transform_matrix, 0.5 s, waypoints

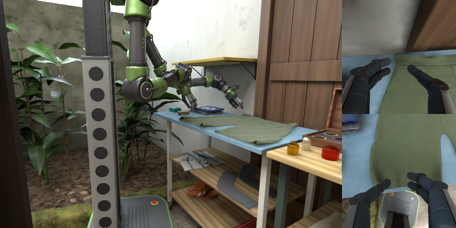R 376 84 898, 42 11 -90, 30 -95 3, 35, tips 0 -26 145, 12 25 146, -12 25 146. L 747 202 873, 64 13 -76, 18 -98 -1, 36, tips 0 27 145, 12 -26 146, -12 -26 147. Base. Camera 54 -1101 1073, 16 97 -18, 99 -17 0
right matrix: 0.857 0.304 0.417 0.376 0.286 -0.952 0.107 0.084 0.430 0.028 -0.903 0.898; gripper: 0.035; thumb: 0.000 -0.026 0.145; index: 0.012 0.025 0.146; middle: -0.012 0.025 0.146
left matrix: 0.749 0.184 0.636 0.747 0.131 -0.983 0.129 0.202 0.649 -0.013 -0.761 0.873; gripper: 0.036; thumb: 0.000 0.027 0.145; index: 0.012 -0.026 0.146; middle: -0.012 -0.026 0.147
base: 0.000 0.000 0.000

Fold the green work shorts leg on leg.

right matrix: 0.893 0.315 0.321 0.347 0.324 -0.946 0.028 0.155 0.312 0.079 -0.947 0.859; gripper: 0.036; thumb: 0.000 -0.027 0.145; index: 0.012 0.026 0.147; middle: -0.012 0.026 0.147
left matrix: 0.795 0.216 0.567 0.772 0.145 -0.975 0.168 0.207 0.589 -0.051 -0.806 0.853; thumb: 0.000 0.027 0.146; index: 0.012 -0.027 0.147
